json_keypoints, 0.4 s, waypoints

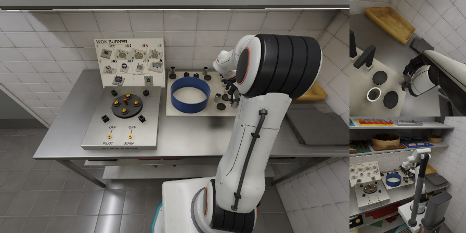R 570 -254 80, 0 0 -100, -10 -100 0, 27, tips 21 42 177, 34 90 178, 9 91 178, -14 58 84, -30 58 76. Base. Camera 16 148 711, 60 -6 -80, -10 -100 0
{"arm": {"points": [570.3, -254.2, 199.7, 572.8, -230.6, 79.7, 568.2, -277.6, 79.7], "thumb": [21.3, 42.2, 176.6], "index": [33.7, 90.5, 177.9], "middle": [8.9, 90.9, 177.9], "ring": [-13.7, 57.9, 83.8], "little": [-30.4, 57.9, 75.5]}, "base": [0.0, 0.0, 0.000]}

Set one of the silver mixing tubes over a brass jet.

{"arm": {"points": [568.0, -187.0, 272.2, 569.5, -171.0, 152.2, 566.5, -202.6, 152.2], "thumb": [22.3, 57.2, 172.6], "index": [32.7, 82.5, 175.9], "middle": [8.8, 82.9, 174.9], "ring": [-14.3, 60.4, 79.5], "little": [-30.4, 58.9, 72.5]}, "base": [0.1, 0.2, 0.000]}
